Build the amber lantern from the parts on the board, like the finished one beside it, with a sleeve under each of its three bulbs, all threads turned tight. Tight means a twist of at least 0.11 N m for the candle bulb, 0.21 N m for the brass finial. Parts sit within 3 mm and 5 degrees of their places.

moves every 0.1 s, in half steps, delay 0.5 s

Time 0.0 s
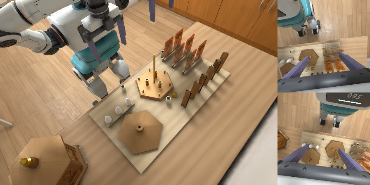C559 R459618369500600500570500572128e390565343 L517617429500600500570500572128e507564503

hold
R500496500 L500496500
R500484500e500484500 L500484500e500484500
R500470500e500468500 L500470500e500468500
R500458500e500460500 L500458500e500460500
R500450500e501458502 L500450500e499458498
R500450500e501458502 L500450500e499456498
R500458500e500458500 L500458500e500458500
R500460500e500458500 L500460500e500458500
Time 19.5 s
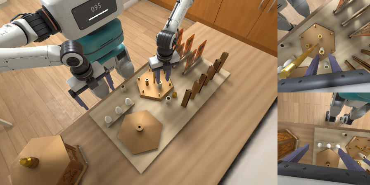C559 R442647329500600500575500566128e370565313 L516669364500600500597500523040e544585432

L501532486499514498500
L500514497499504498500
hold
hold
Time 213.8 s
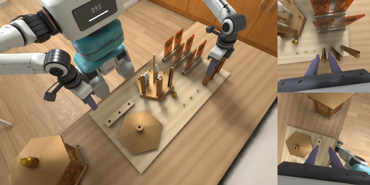C559 R433647321500600500421500561044e360567315 L576665372500600500570500571038e548587441

hold
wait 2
L500496500
L500480500
L499460498
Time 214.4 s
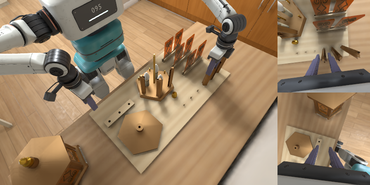C559 R434647321500600500421500561044e360567315 L577665372500600500570500571025e548587441

L497438500500502500500
L494426502500510500500
L475436508500538500500
L454456517500570500500
L439470524500588500500e507480542
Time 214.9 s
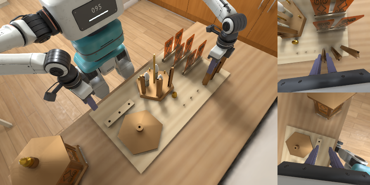C559 R434647321500600500421500561044e360567315 L577663372500600500570500571020e548586441

L430476529501596502500e506482543
L423482533503598500500e506492543
L417486535501600502500e506496543
L411488538501598502500e504498541
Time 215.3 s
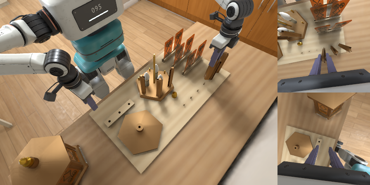C559 R434647321500600500421500561044e360567315 L574649373500600500579500561020e548581443

L405490540501594502500e503498537
L401494541501586502500e502498530
L399494540501578502500e501498523
L400498537501566502500e499498508
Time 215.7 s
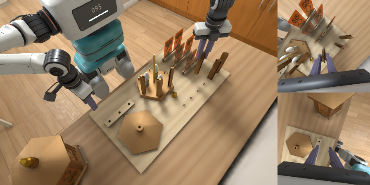C559 R434647321500600500421500561044e360567315 L559644379501600500600499493020e549577453

L399502533501554502500e499496498
L396508527501540502500e498494483
L396512524503530503500e496492469
L407520515503518503500
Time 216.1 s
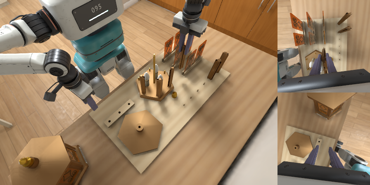C559 R434647321500600500421500561044e360567315 L538641387501600500570499429020e550577462

L424528508500508503500
L454528503
L483524502
L496514501500500500500
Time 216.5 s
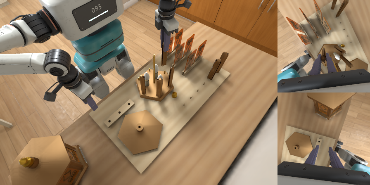C559 R434647321500600500421500561044e360567315 L515642395501600499534499406020e549576462

hold
hold
hold
hold
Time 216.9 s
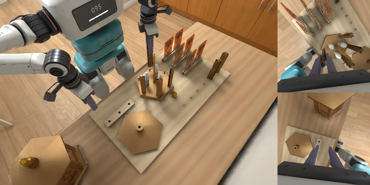C559 R434647320500600500421500561044e360567315 L499647397500600500525500403020e548575453

L500502500
L502506499
L502510499
L500510500
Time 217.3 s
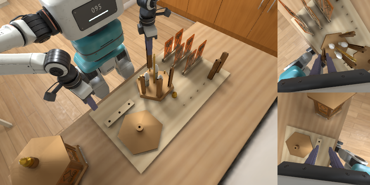C559 R434647321500600500421500561044e360567315 L499649397500600500525500403020e549576453

L500510500
L500510500
L500510500
L500510500
L500510500500500500500
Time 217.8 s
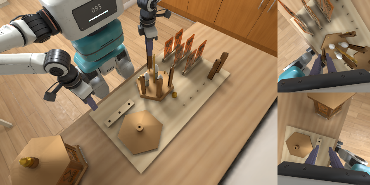C559 R434647321500600500421500561044e360567315 L499651397500600500525500403020e549577453

L500508500
L500510500
L500510500
L500510500
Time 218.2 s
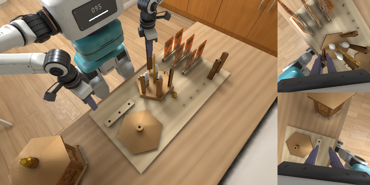C559 R434647321500600500421500561044e360567315 L499653397500600500525500403020e549578452

L500510500
L500508500
L500508500
L500510500
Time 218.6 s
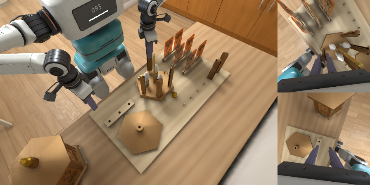C559 R434647321500600500421500561044e360567315 L499655397500600500525500403020e549579452

L500510500
L500508500
hold
hold
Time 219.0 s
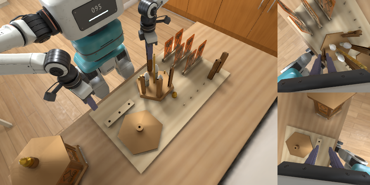C559 R434647321500600500421500561044e360567315 L499658397500600500525500403020e549581452

L500500500
hold
hold
hold
L500500500500500500518
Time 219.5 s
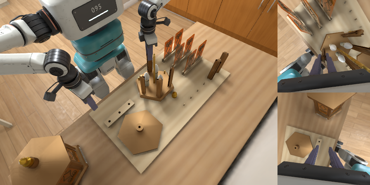C559 R434647321500600500421500561044e360567315 L499659397500600500525500403020e549582451

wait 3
L500492500
L500474500
L510452502500494500500
L531430508500482500500
L554422514500466500500
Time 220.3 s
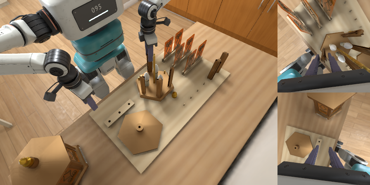C559 R434647321500600500421500561044e360567315 L499659397500600500525500403038e549582451

L580434515500450500500
L597454511501438502500e498492565
L605470501501430502500e498496552
L608482490502426499500
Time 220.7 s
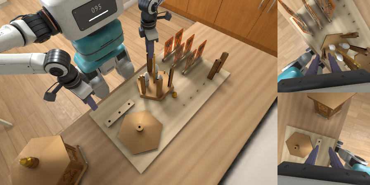C559 R434647320500600500421500561044e360567315 L500651397500600500529500404038e549579453

L609492482500426497500
L608498475500426497500
L607504468502426499500
L606512463502426499500e501496467
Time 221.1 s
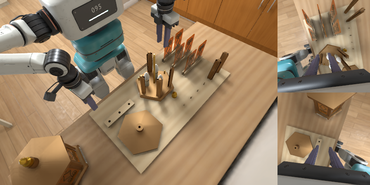C559 R434647321500600500421500561044e360567315 L519638400499600500565500424038e549576468

L605518459500426497500
L605518459499426496500
L603526460500428497500
L600532463500430497500
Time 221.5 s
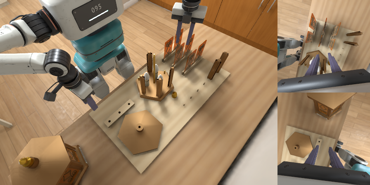C559 R434647321500600500421500561044e360567315 L543636396499600500596501471038e549577471

L594540468500434497500
L578542477500446497500e494518444
L549538484499466496500e495512464
L523526490499484496500
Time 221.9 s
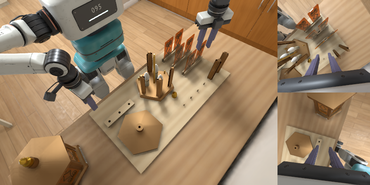C559 R434647321500600500421500561044e360567315 L566640388499600500596501528038e550577463

L507514496
hold
hold
L500500497500500500500
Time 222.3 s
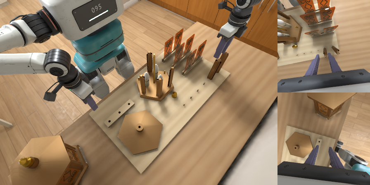C559 R434647320500600500421500561044e360567315 L585648383499600500574501567038e549581449

hold
hold
hold
L500516500
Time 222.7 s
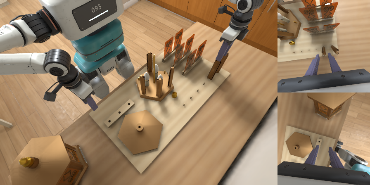C559 R434647321500600500421500561044e360567315 L587650382500600500571500570038e549582447

L500534500
L500552500
L500560500
L501550502
L500530500
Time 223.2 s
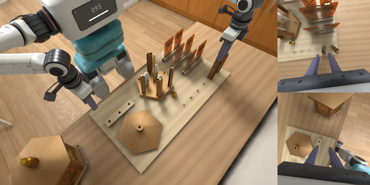C559 R434647321500600500421500561044e360567315 L587650382500600500571500570038e549582447

L500512500
hold
hold
L500500500500500500472
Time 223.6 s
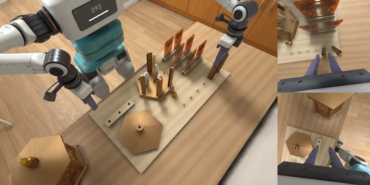C559 R434647321500600500421500561044e360567315 L587661382500600500571500570038e549587446

hold
hold
hold
hold
hold
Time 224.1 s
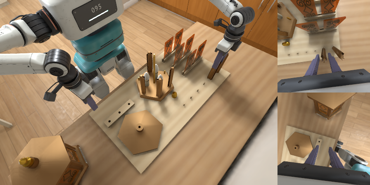C559 R434647321500600500421500561044e360567315 L587665382500600500571500570038e549589447

L500490500
L500470500
L500446500e497470500
L497426500
L477426498
L445440498
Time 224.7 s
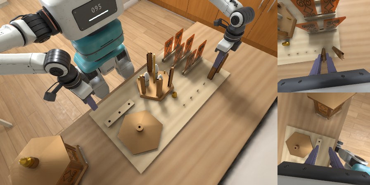C559 R434647321500600500421500561044e360567315 L587665382500600500571500570020e549589447

L418456500
L401468502
L392478504e501480531
L389486509e500482527
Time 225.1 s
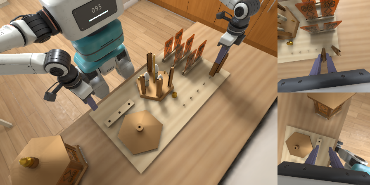C559 R434647321500600500421500561044e360567315 L587654382500600500571500570020e549584447

L390492514e498486523
L390496517e499490517
L391502521e499492514
L392508525e498492507
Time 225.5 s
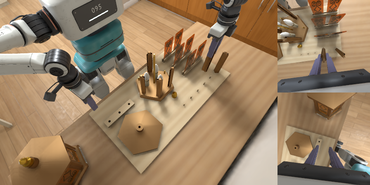C559 R434647321500600500421500561044e360567315 L570643382501600500571500570020e549578454

L399516527
L413526525
L438532520
L468530509
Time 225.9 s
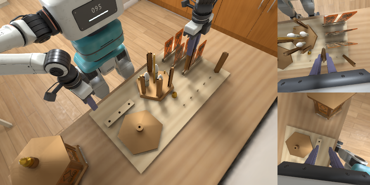C559 R434647321500600500421500561044e360567315 L546641384501600500571499570020e549575459

L490522504
hold
hold
hold
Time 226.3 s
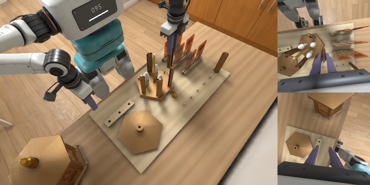C559 R434647321500600500421500561044e360567315 L524645390501600500571499570020e549574461

hold
hold
L502502499
L500506497
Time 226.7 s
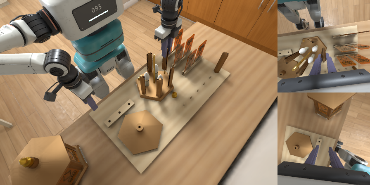C559 R434647321500600500421500561044e360567315 L520649391500600500571500570020e549576460

L500510497
L502510499
L500510500
L500510500
L500508500
L500508500
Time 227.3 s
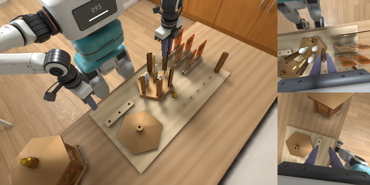C559 R434647321500600500421500561044e360567315 L520650391500600500571500570020e549576460

L500510500
L500510500
L500510500
L500510500
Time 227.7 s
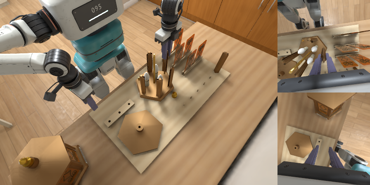C559 R434647321500600500421500561044e360567315 L521653391500600500571500570020e549577459

L500508500
L500508500
L500510500
L500510500
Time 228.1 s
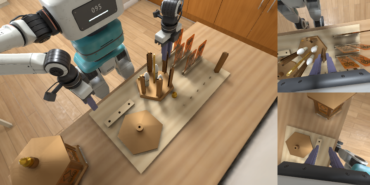C559 R434647321500600500421500561044e360567315 L521655391500600500571500570020e550578459

L500510500
L500510500e499494498
L498506501e499496498
L500502500
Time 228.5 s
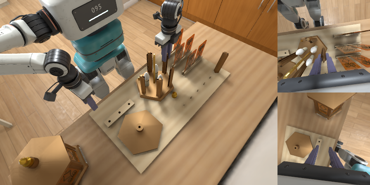C559 R434647321500600500421500561044e360567315 L521657391500600500571500570020e550579459

L500502500
hold
hold
L500500500
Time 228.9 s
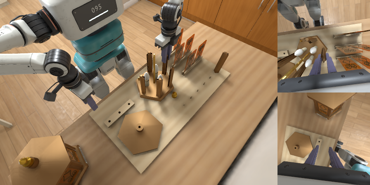C559 R434647321500600500421500561044e360567315 L521659391500600500571500570020e550579459

hold
hold
hold
L500500500500500500518
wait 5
L500494500
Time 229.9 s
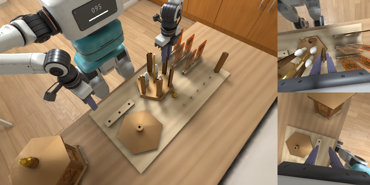C559 R434647321500600500421500561044e360567315 L521659391500600500571500570020e550579459

L500476500
L500456500
L500436500
L514430501
L543444500
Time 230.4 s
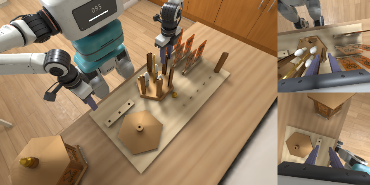C559 R434647321500600500421500561044e360567315 L521659391500600500571500570038e550579459

L571464502
L590478503e501500528
L600486503e501504523
L605494501e502506514
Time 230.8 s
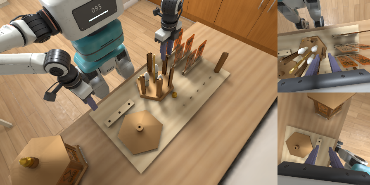C559 R434647321500600500421500561044e360567315 L521650391500600500571500570038e549576460

L606500503
L606502503
L606506503
L605510501
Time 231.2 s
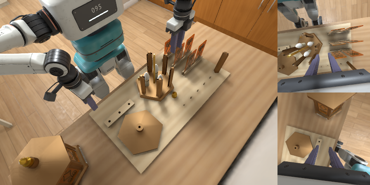C559 R434647321500600500421500561044e360567315 L535641391499600500571500570038e549574465

L605512501
L605516501e499506466
L601522500e499508456
L594528501e497516454
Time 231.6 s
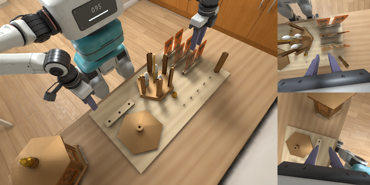C559 R434647321500600500421500561044e360567315 L558640392499600500571501570038e549576466

L577532500
L548530498
L521524497
L507512499
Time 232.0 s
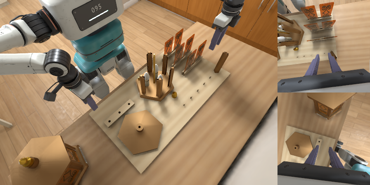C559 R434647321500600500421500561044e360567315 L581642393499600500571501570038e550579461

hold
hold
hold
hold
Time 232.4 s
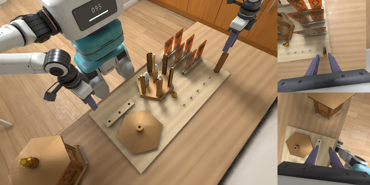C559 R434647321500600500421500561044e360567315 L598649394499600500571501570038e550583451

L502516499
L502534499
L500552500
L500560500
L499548498
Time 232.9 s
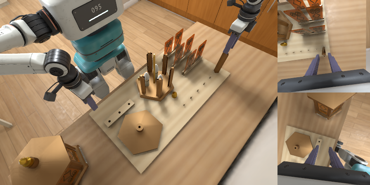C559 R434647321500600500421500561044e360567315 L599650394500600500571500570038e550584451

L499530498
L500514500
hold
L501500502500498500500
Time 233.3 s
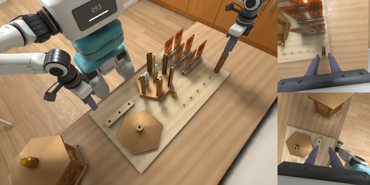C559 R434647321500600500421500561044e360567315 L599657394500600500571500570038e550587450

L500500500
hold
L500500500500500500472
hold
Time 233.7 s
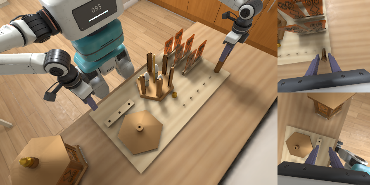C559 R434647321500600500421500561044e360567315 L599665393500600500571500570038e550590450

hold
hold
hold
hold
L500496500
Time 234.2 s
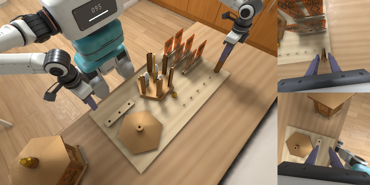C559 R434647321500600500421500561044e360567315 L599665394500600500571500571038e550590450

L500478500
L499454498e499474498
L496424498500502500500e496460501
L487400498500504500500e494454508
L472394498500508500500e495454515
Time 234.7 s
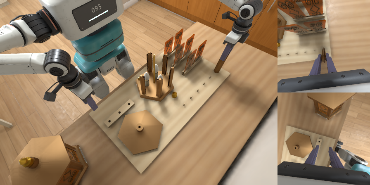C559 R434647321500600500421500561044e360567315 L599665394500600500571500571020e550590450

L455400497500512500500e496456520
L439410494500514500500e496458522
L425422493501518502500e492464528
L413432491500522503500e494472527
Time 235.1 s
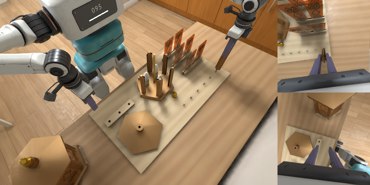C559 R434647321500600500421500561044e360567315 L599655393500600500571500570020e550585451

L406442489500524503500e494476521
L401452490501526502500e493476517
L396460490501528502500e492476509
L393468490500528503500
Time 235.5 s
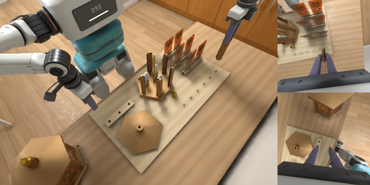C559 R434647321500600500421500561044e360567315 L589633392501600500577499564020e549575455

L392474488500528503500
L390482490500528503500
L389488488500528503500
L388494487501530502500e490482479
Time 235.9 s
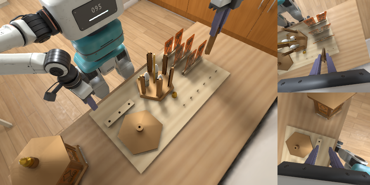C559 R434647321500600500421500561044e360567315 L569620390501600500587499549020e547569460

L388502487501530502500e489480472
L388510487500528503500e491486468
L389516488500528503500e488488462
L392526488500528503500e487492455
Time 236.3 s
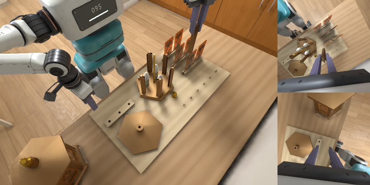C559 R434647321500600500421500561044e360567315 L545614388501600500596499529020e546566461

L394536489500528503500e485494449
L400550489500526503500
L409560490498524501500
L421574492498520501500
